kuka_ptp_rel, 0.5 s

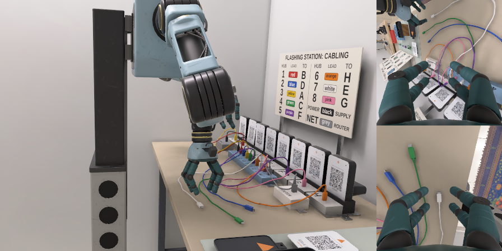R joints 5 56 -76 136 13 -91 -108, 160 -195 66, 2 -17 -99, -99 -13 0, 39, tips 19 -28 131, 19 27 132, -19 28 131, -19 -28 131. L joints 17 63 -45 128 85 -54 -47, 330 85 214, 0 -70 -71, 0 71 -70, 39, tips 19 27 131, 19 -28 131, -19 -28 132, -19 27 131. Torso joints 841. Base. Camera -68 -1040 407, 20 96 -18, 98 -20 3

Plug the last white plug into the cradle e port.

R: PTP_REL {A1 0.01, A2 -0.40, A3 -0.19, A4 -0.74, A5 -0.43, A6 -0.08, A7 0.00}
R: GRIP(28.8)
R: SET_thumb({thumb_x 0.0, thumb_y 11.0, thumb_z 0.0})
R: SET_index({index_x 0.0, index_y -6.0, index_z 0.1})
R: SET_middle({middle_x 0.0, middle_y -11.7, middle_z 0.3})
R: SET_ring({ring_x 0.0, ring_y 11.0, ring_z -0.1})
L: GRIP(39.3)
